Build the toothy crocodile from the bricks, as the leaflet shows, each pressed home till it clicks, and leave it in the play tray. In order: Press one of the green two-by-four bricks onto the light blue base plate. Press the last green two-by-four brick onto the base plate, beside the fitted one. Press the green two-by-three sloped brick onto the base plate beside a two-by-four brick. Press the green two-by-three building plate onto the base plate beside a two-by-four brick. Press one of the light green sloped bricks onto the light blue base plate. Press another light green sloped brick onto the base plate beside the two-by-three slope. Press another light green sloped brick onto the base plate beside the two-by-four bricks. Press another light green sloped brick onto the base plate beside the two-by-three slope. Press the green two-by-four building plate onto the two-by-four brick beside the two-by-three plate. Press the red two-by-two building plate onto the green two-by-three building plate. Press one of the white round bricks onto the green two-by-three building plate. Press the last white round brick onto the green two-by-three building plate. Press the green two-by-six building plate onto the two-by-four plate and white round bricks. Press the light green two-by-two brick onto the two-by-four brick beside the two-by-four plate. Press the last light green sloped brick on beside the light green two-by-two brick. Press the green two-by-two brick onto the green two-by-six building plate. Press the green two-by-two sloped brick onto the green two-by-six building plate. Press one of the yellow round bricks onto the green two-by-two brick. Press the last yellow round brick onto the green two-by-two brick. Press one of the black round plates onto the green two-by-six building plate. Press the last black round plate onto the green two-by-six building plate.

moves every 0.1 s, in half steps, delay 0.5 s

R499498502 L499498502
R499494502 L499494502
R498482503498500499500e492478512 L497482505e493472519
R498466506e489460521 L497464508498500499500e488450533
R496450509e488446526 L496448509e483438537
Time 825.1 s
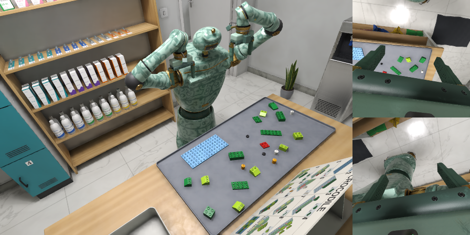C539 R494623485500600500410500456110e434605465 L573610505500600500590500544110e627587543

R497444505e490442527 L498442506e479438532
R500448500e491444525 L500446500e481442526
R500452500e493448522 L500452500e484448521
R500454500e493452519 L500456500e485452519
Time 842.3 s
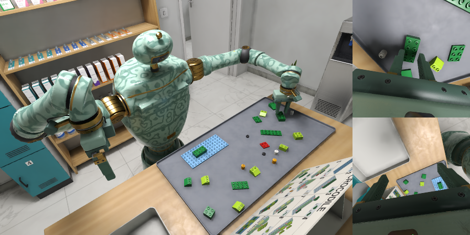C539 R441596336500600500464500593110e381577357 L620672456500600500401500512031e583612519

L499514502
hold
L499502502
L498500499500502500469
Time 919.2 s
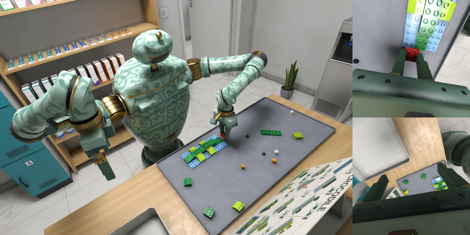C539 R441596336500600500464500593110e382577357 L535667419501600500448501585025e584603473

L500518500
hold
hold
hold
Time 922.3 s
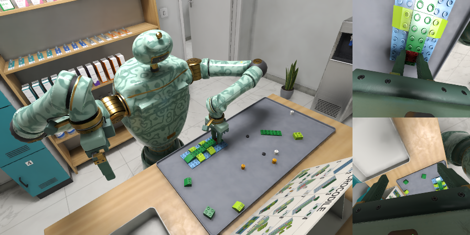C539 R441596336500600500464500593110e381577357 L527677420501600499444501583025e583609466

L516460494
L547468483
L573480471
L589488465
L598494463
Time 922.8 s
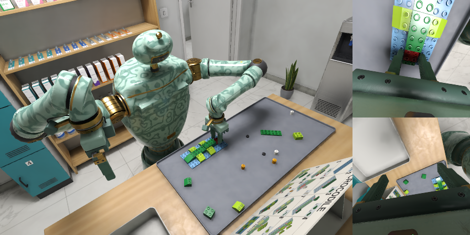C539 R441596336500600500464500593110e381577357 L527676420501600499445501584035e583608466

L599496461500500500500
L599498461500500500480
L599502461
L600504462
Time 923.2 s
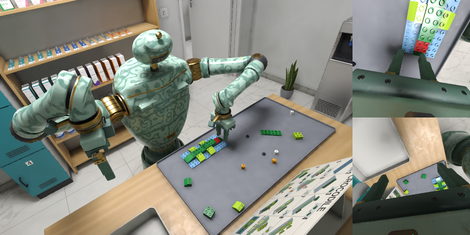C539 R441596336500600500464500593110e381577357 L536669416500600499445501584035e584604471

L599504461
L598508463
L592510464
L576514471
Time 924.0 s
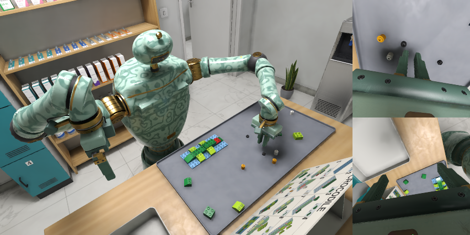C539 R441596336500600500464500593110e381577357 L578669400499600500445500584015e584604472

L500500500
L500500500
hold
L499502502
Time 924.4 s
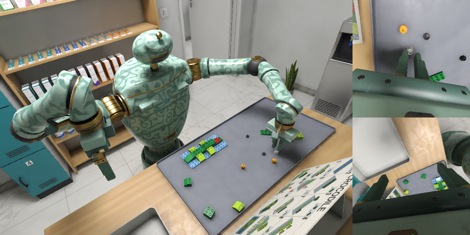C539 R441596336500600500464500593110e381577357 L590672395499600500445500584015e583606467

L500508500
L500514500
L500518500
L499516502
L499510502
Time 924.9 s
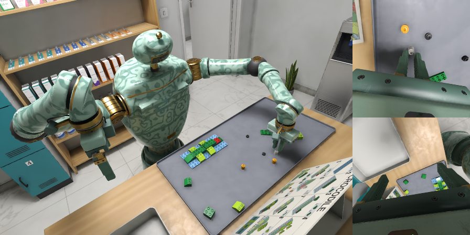C539 R441596336500600500464500593110e381577357 L590672395500600500445500584015e583606467

hold
hold
L502502501500500500485
hold
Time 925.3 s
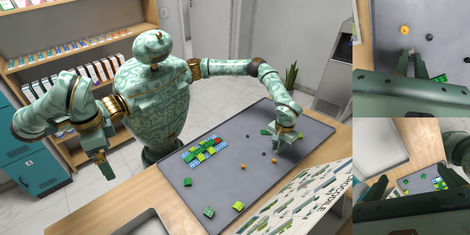C539 R441596336500600500464500593110e381577357 L590675395500600500445500584015e583608466

hold
hold
hold
hold
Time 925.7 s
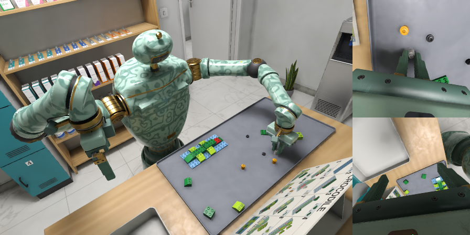C539 R441596336500600500464500593110e381577357 L590676395500600500445500584015e583608466

L499480502
L495460504
L475450513
L450458525
L431468537
L419478545502500501500
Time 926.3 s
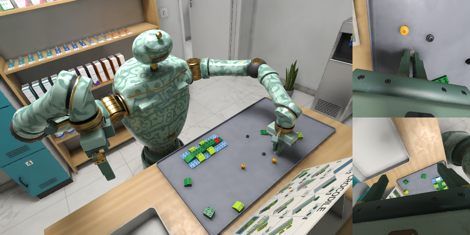C539 R441596336500600500464500593110e381577357 L590676395500600500445500584008e583608466

L410486547
L410488547
L410490547
L409494549
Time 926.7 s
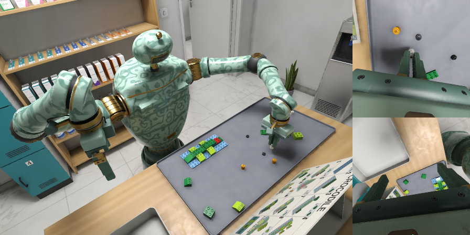C539 R441596336500600500464500593110e381577357 L584667398501600499445501584008e583603470

L409496549
L410496547
L410498547e499496494
L411502545e497494486
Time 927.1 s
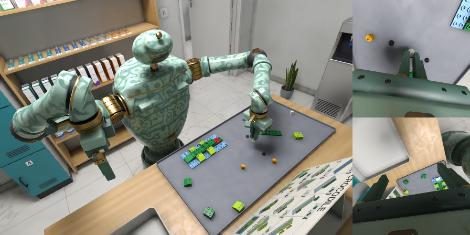C539 R441596336500600500464500593110e381577357 L566664408501600499445501584008e585601478

L425504539e496502481
L443506530
L468512517
L488516507
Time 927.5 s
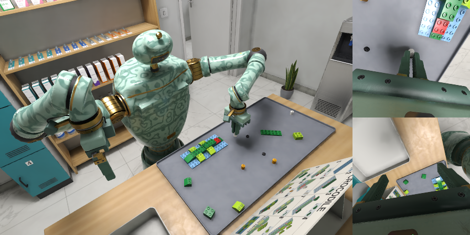C539 R441596336500600500464500593110e381577357 L547664418501600500445501584008e585601480

L499522502
L500526500
L499518502
L500506500
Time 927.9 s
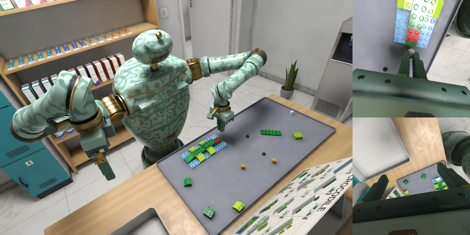C539 R441596336500600500464500593110e381577357 L533665425500600500445500584008e585601477

hold
hold
hold
L494504498
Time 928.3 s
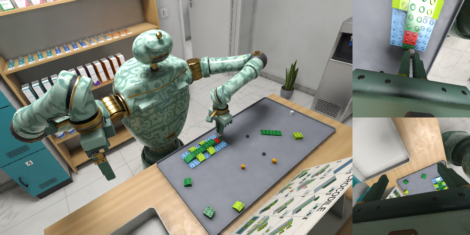C539 R441596336500600500464500593110e381577357 L532670426500600500445500584008e585604475

L491510496
L493510496
L498508499
L500506500
L500506500
L500508500
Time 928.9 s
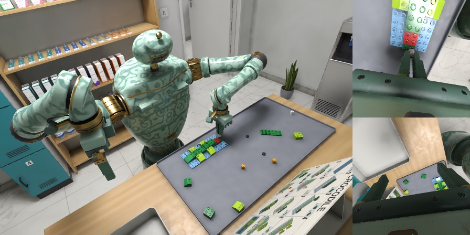C539 R441596336500600500464500593110e381577357 L532670425500600500445500584008e585604475

L499512502
L499514502
L500514500
L500514500500500500500
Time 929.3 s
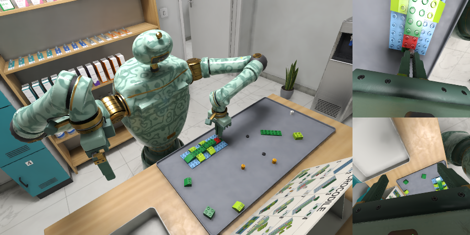C539 R441596336500600500464500593110e381577357 L531672425500600500445500584008e585606473

L500512500
L500506500
L500500500
L499498502
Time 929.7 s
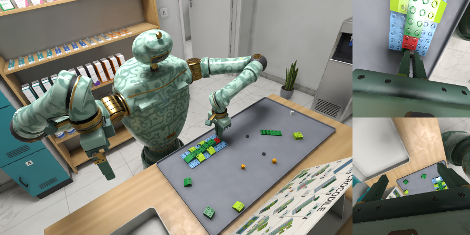C539 R441596336500600500464500593110e381577357 L531673425500600500445500584008e585606473

hold
hold
L500498500
L500498500500500500510
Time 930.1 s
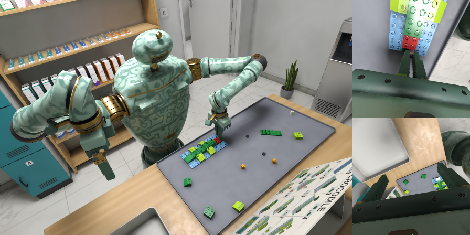C539 R441596336500600500464500593110e381577357 L531673425500600500445500584008e585606473

hold
hold
hold
L500496500
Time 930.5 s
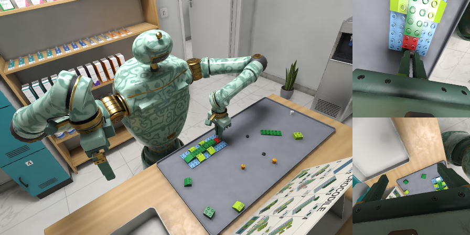C539 R441596336500600500464500593110e381577357 L531673425500600500445500584008e585606473

L500478500
L505462503
L532464513
L561478523
L585490531
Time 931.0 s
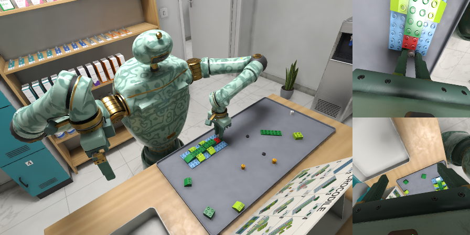C539 R441596336500600500464500593110e381577357 L531673425500600500445500584018e585606473

L597494534
L600496536
L600496536500500500496
L599498535
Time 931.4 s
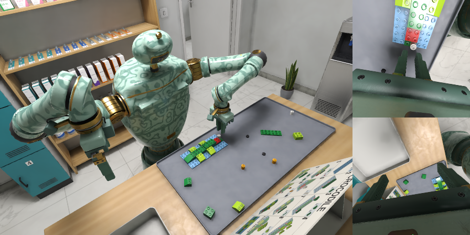C539 R441596336500600500464500593110e381577357 L536667426500600500445501584018e585603477

L599500535
L600502536
L600500536
L602502534
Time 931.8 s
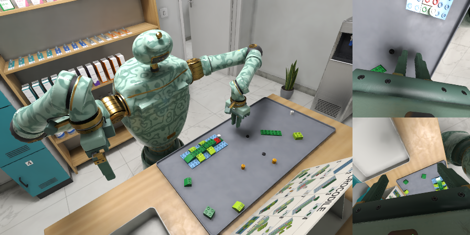C539 R441596336500600500464500593110e381577357 L556666433500600500445500584018e587603497

L602502534
L603504536e494498520
L602504537
L603504536
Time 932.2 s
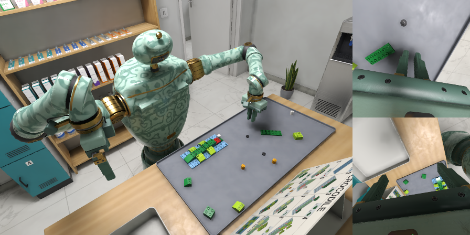C539 R441596336500600500464500593110e381577357 L577666440499600499445500584014e585605512

L602506534
L602508534
L600510533
L597512534
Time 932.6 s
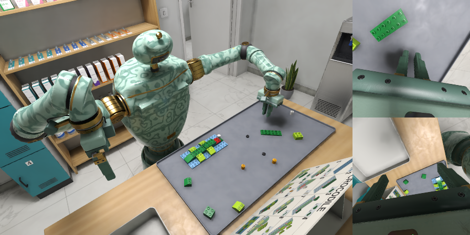C539 R441596336500600500464500593110e381577357 L599666448499600500445500584014e583606519

L589516531
L567518522
L542518513
L520510506
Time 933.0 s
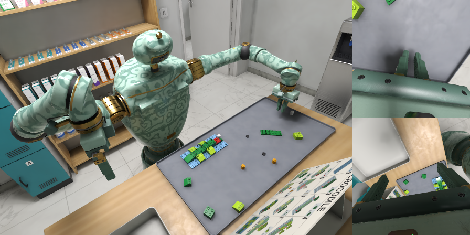C539 R441596336500600500464500593110e381577357 L620667455499600500445500584014e583607518

hold
L500500500
hold
L500500500
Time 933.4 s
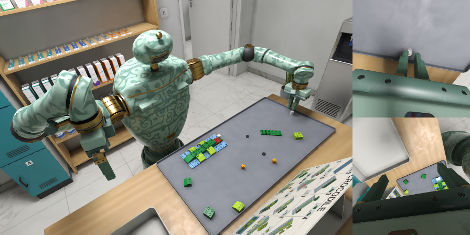C539 R441596336500600500464500593110e381577357 L636671461499600500445500584014e585607512

L500504500
L502512501
L502516501
L500518500
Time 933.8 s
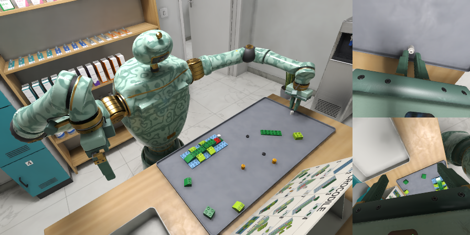C539 R441596336500600500464500593110e381577357 L638672461500600500445500584014e585608511

L498512499
L500506500
hold
L499502502
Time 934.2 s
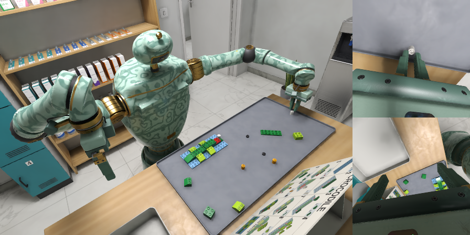C539 R441596336500600500464500593110e381577357 L638674461500600500445500584014e585608511

L499502502500500500486
hold
hold
hold
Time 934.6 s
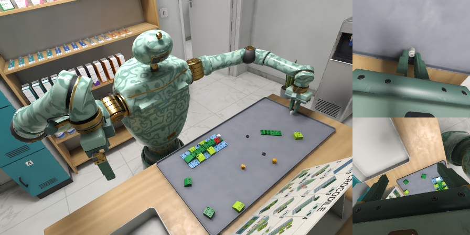C539 R441596336500600500464500593110e382577357 L638676461500600500445500584014e586609510

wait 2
L499482502
L494460498500502500500
L470452488500516500500
L439458477500530500500
L415468466500540500500
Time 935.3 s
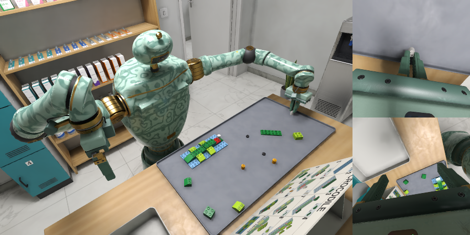C539 R441596336500600500464500593110e381577357 L638676461500600500445500584008e586609510

L402478460500544500500e493488522
L396484459501544503500
L394488458501546503500
L394492458499546502500
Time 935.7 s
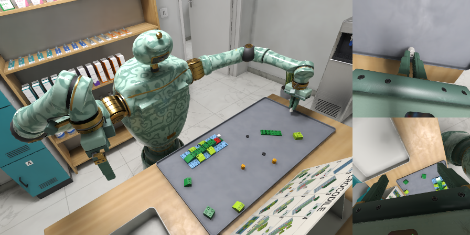C539 R441596336500600500464500593110e382577357 L634669459500600500452500587008e585607512

L394492458499546502500
L394492458499546502500
L392494457499546502500
L392496457501546503500e509482463
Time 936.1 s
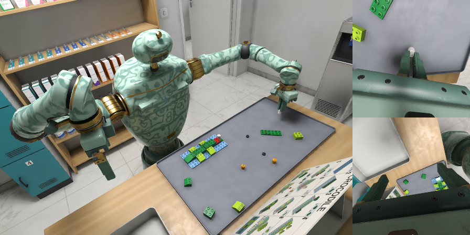C539 R441596336500600500464500593110e381577357 L614664451501600500481500598008e583605517

L394498458501546503500e509478449
L394498458499546502500
L394498458499546502500
L394500458499546502500
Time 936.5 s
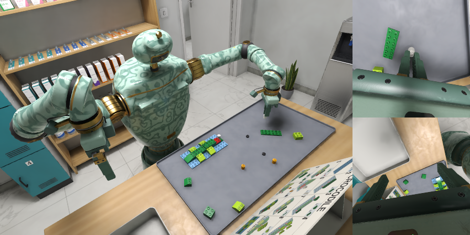C539 R441596336500600500464500593110e381577357 L592663443501600500514500599008e584604516

L392500457499546502500
L392502457499546502500
L397504460499544502500
L413508465501538503500
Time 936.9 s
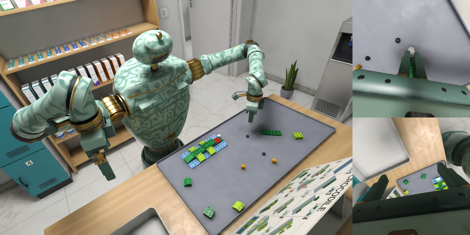C539 R441596336500600500464500593110e382577357 L570663434501600500546500589008e585600506

L432512473501530503500
L462514485499516502500
L486516496
L497522501
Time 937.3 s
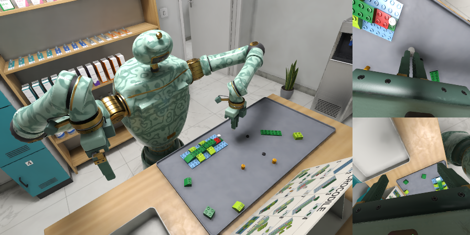C539 R441596336500600500464500593110e382577357 L548663425501600500572499569008e586597489

L499526502
L500518500
hold
L499500502
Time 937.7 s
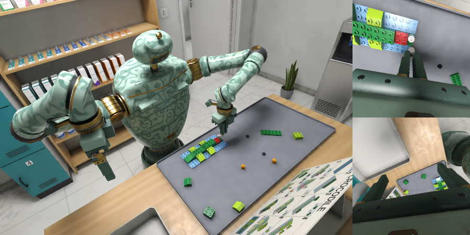C539 R441596336500600500464500593110e382577357 L536666420500600500583500555008e583597474

hold
hold
L492506502
L488510504
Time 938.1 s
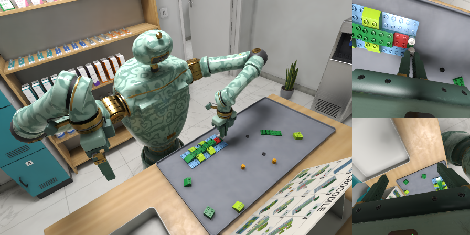C539 R441596336500600500464500593110e382577357 L536670420500600500583500556008e584599474

L491510503501500498500
L496506502
L499506502
L500506500
L500508500
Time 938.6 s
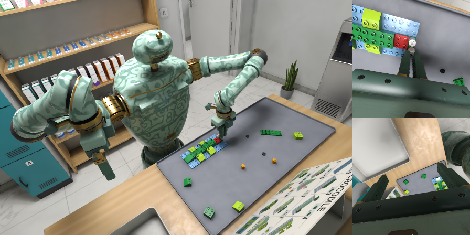C539 R441596336500600500464500593110e381577357 L535671421500600500583500556008e584600473

L499512502
L499514502
L499514502
hold
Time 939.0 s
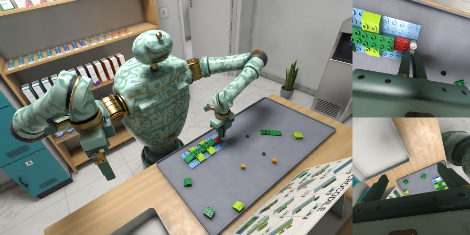C539 R441596336500600500464500593110e382577357 L534672421501600500583499556008e583600472

hold
L500506500
L500500500
L500498500
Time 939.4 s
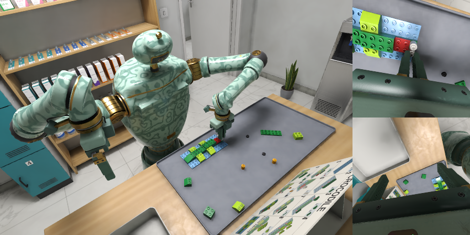C539 R441596336500600500464500593110e382577357 L534673421501600500583499556008e583601472

hold
L499498502
hold
L499498502500502500511
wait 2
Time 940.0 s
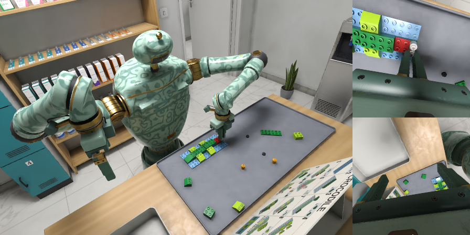C539 R441596336500600500464500593110e382578357 L534673421500600500583499556008e583601471

hold
L500496500
L500478500
L506462502500498500500
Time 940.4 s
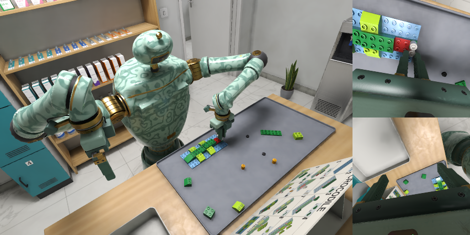C539 R441596336500600500464500593110e382577357 L534673421501600500584499555019e583601472

L533466504500488500500
L564482508500478500500
L585494512500470500500
L597498512500466500500
L599500512500466500500
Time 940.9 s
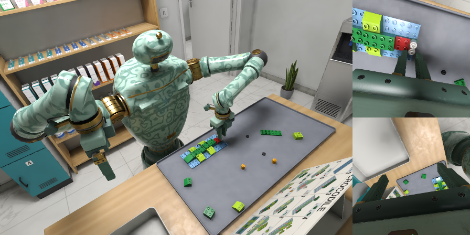C539 R441596336500600500464500593110e382577357 L534670421501600500584499555019e583600472

L599502512498466499511
L598504513499466497500
L600506515501466498500
L599508512500466500500
